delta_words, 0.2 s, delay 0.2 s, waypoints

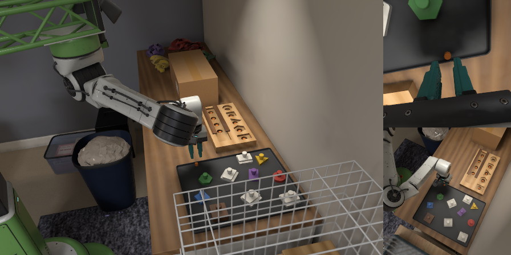R -41 786 943, 1 100 0, -98 0 -18, 24. Base. Camera 852, -4 57 82, 100 7 0

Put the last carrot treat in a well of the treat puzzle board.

R left 1 down 8 near 1 tipaway 0 B500500500
